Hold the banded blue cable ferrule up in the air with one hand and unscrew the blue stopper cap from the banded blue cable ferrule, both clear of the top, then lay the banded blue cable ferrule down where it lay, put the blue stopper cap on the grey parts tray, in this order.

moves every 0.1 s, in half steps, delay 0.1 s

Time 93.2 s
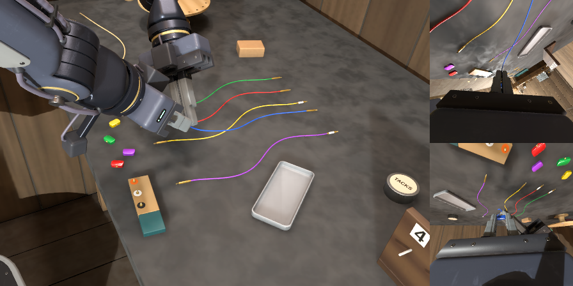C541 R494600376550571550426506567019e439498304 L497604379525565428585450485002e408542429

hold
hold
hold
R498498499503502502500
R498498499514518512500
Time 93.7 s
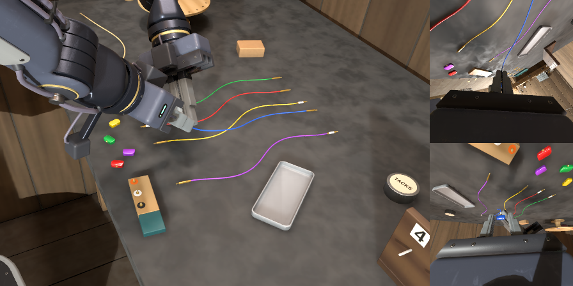C541 R494600376550571549424509564030e438497305 L497604379526564428585450485002e408542429

R497498501525536525500
R497498501540558539500
R497498501554574551500
R497500498560582557500
R497498501560582557500
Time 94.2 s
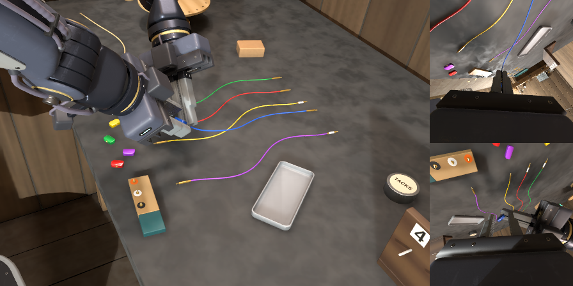C541 R494600376550571549469461587030e440499302 L497604379526564428585450485002e408542429

R497498501558582556500
R497498501558582556500e518524469
R497498501560582557500
R498498499560582557500
R498498499558582556500
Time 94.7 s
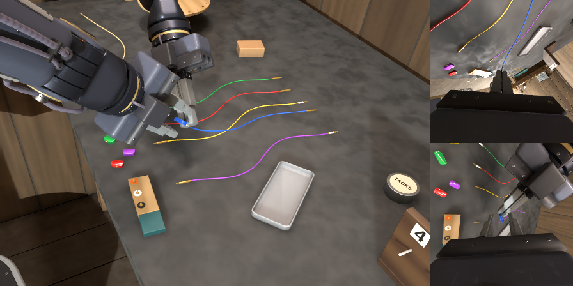C541 R494600376551571549559430539030e444505293 L497604379526564428585450485002e408543429

R497498501558582556500e525538464
R497498501560582557500
R498498499558580556500
R497498501546566544500
R496498502533546530500
